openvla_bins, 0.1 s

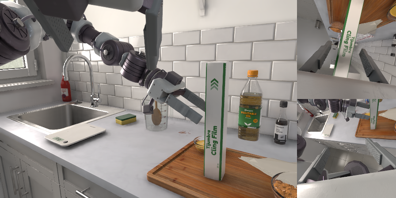R -51 -62 264, 4 40 92, 97 22 -14, 104. L 135 36 537, 76 56 -34, 52 -20 83, 80. Camera 331, -3 -98 -21

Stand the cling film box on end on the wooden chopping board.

128 128 128 128 128 128 255 116 120 133 128 128 128 197
